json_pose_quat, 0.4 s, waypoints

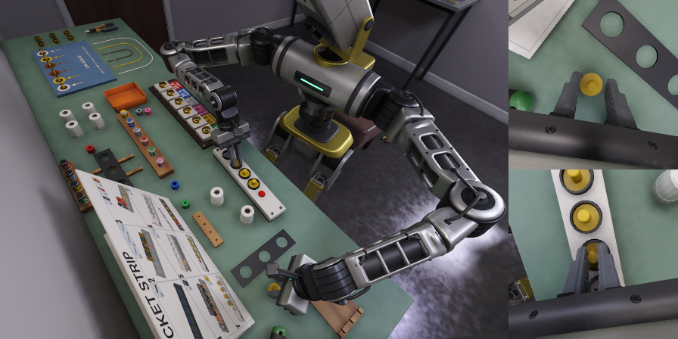R 314 -91 55, 9 36 -93, 97 -23 0, 12. L 529 237 38, 11 -36 -93, -96 -29 0, 30. Base. Camera 720 251 696, -51 -34 -79, -64 76 9
{"right": {"position": [0.314, -0.091, 0.055], "rotation": [0.117, -0.770, -0.609, -0.151], "gripper": 0.012}, "left": {"position": [0.529, 0.237, 0.038], "rotation": [0.113, 0.787, -0.586, 0.155], "gripper": 0.030}, "base": [0.000, 0.000, 0.000]}

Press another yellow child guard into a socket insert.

{"right": {"position": [0.314, -0.090, 0.057], "rotation": [0.116, -0.771, -0.608, -0.149], "gripper": 0.000}, "left": {"position": [0.529, 0.237, 0.028], "rotation": [0.113, 0.787, -0.587, 0.152]}, "base": [0.000, 0.000, 0.001]}
